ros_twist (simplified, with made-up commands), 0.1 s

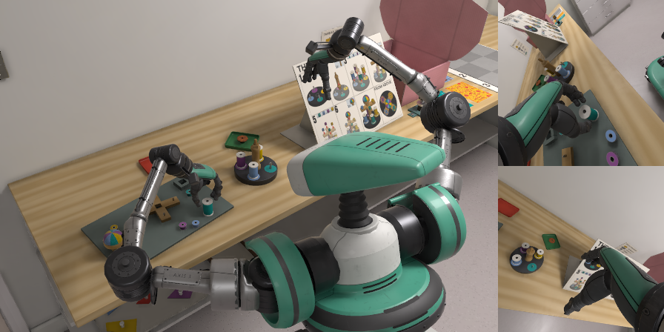R 573 -168 323, 0 0 -100, 100 0 0, 96, tips 15 -12 123, 21 106 124, 4 106 125, -13 107 122, -28 104 102. L 535 206 66, -1 0 -100, -24 97 0, 39, tips 15 -20 125, 24 -74 126, 7 -74 125, -10 -40 66, -22 -39 60. Base. Camera -442 521 960, 72 -33 -61, -42 -91 -1

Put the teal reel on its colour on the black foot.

right_twist: {linear: {x: 0.000, y: 0.000, z: 0.000}, angular: {x: 0.00, y: 0.00, z: 0.00}}
right_gripper: {position: 0.096}
right_thumb: {thumb_x: 0.000, thumb_y: 0.000, thumb_z: 0.000}
right_index: {index_x: 0.000, index_y: 0.000, index_z: 0.000}
right_middle: {middle_x: 0.000, middle_y: 0.000, middle_z: 0.000}
right_ring: {ring_x: 0.000, ring_y: 0.000, ring_z: 0.000}
right_little: {little_x: 0.000, little_y: 0.000, little_z: 0.000}
left_twist: {linear: {x: 0.002, y: 0.008, z: -0.022}, angular: {x: 0.00, y: 0.00, z: 0.00}}
left_gripper: {position: 0.039}
left_thumb: {thumb_x: 0.000, thumb_y: 0.000, thumb_z: 0.000}
left_index: {index_x: 0.000, index_y: 0.000, index_z: 0.000}
left_middle: {middle_x: 0.000, middle_y: 0.000, middle_z: 0.000}
left_ring: {ring_x: 0.000, ring_y: 0.000, ring_z: 0.000}
left_little: {little_x: 0.000, little_y: 0.000, little_z: 0.000}
cmd_vel: {linear: {x: 0.000, y: 0.000}, angular: {z: 0.00}}
